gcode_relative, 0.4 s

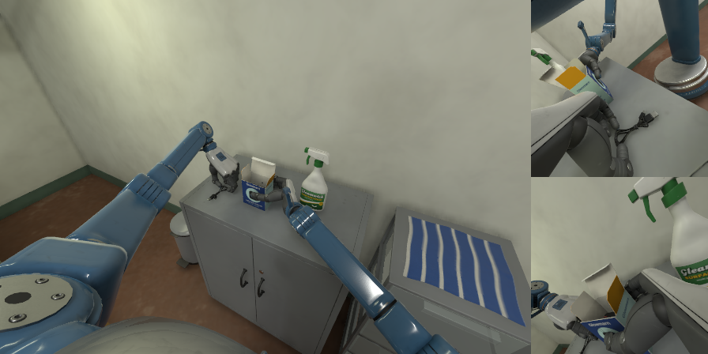R 747 399 81, 3 95 -30, 100 -3 0, 62, tips 22 24 177, 30 107 178, 5 108 178, -18 108 172, -39 108 155. L 749 595 -2, 0 0 -100, 11 99 0, 19, tips 24 -39 154, 24 -95 156, 9 -62 105, -14 -57 94, -30 -56 85. Camera 136 47 676, 70 38 -60, 48 -88 0

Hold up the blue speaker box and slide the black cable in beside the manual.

T1 G91 G1 X0.0 Y0.0 Z0.0 A0.0 B0.0 C0.0 S47.6
T1 M100 (thumb) -0.8 -1.5 0.3
T1 M100 (index) 0.1 0.9 -0.2
T2 G91 G1 X-0.1 Y-1.3 Z-0.5 A-0.1 B0.1 C-0.1 S16.2
T2 M100 (thumb) -0.2 -0.5 -1.2
T2 M100 (index) 0.2 3.9 -1.8
T2 M100 (middle) -0.2 0.6 -3.5
T2 M100 (ring) 0.1 0.4 -3.1
T2 M100 (little) -0.2 -0.4 -2.4
